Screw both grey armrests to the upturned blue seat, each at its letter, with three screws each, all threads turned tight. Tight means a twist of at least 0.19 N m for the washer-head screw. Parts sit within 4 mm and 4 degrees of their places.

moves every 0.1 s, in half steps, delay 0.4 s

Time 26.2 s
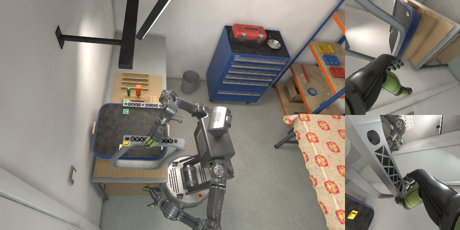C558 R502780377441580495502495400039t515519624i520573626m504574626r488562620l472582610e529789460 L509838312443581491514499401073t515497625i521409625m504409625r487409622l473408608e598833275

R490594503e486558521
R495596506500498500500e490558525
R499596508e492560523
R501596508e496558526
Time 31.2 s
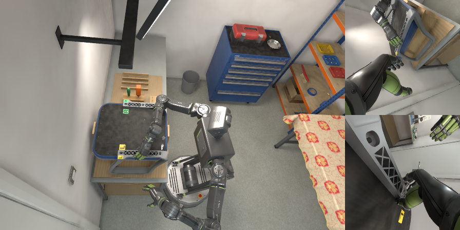C558 R488862390440580499502500400039t514518624i521572626m504573625r488562620l472582610e526839486 L509838313443581491514499401073t515497625i521409625m504409625r487409622l473408608e598833275

Rt506544484
hold
hold
R502496502
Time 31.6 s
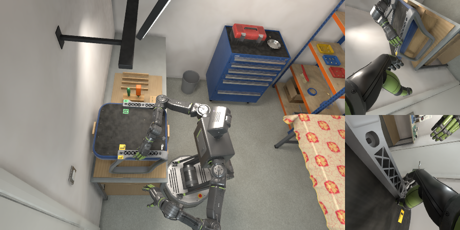C558 R488862390439580500501501400040t513518624i521572626m504573625r488562620l472582610e526839486 L509838313443581491514499401073t515497625i521409626m504409625r487409622l473408608e598833275

hold
hold
hold
R502498502t503528493i500483496m500489496
Rt500505500i500497500m500498500
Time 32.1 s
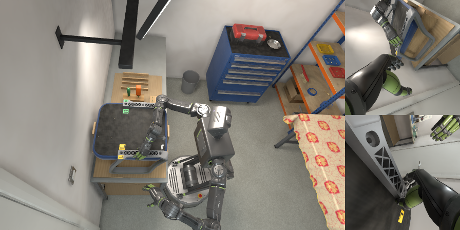C558 R488862390439580500501501400040t514518624i521572626m504573625r488562620l472582610e526839486 L509838313443581491514499401073t515497625i521409625m504409625r487409622l473408608e598833275

Rt500498500i500502500m500502500r500502500l500502500
Rt500497500i500504500m500504500r500504500l500504500
Rt500493499i500508500m500508500r500512500l500505500
Rt501490499i500512500m500512500r500518501l501507499
Rt501494500i500507500m500506500l501504499
Rt501499500r500510501l501500500
R508492503t500495501i500506500m500506500r500511500l499505498
